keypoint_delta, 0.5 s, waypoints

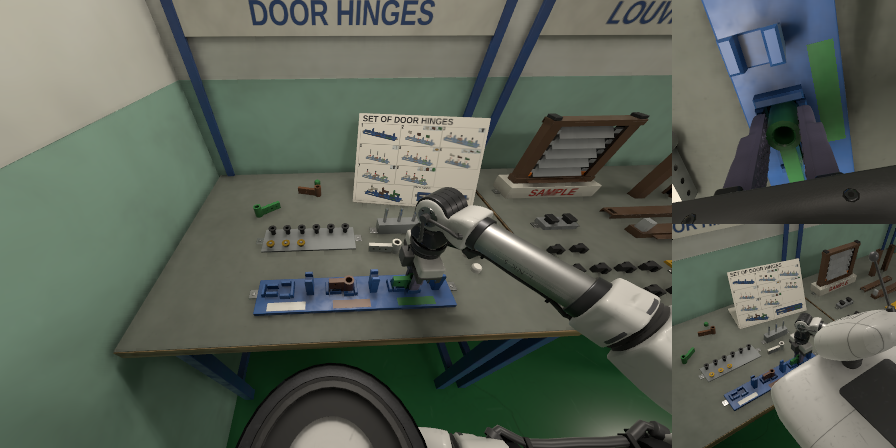R 186 476 300, 2 100 0, 3 0 -100, 23. Base. Camera 518, 0 69 72, 100 0 0

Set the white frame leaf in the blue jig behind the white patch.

R500487499500499517502501489 B500500500
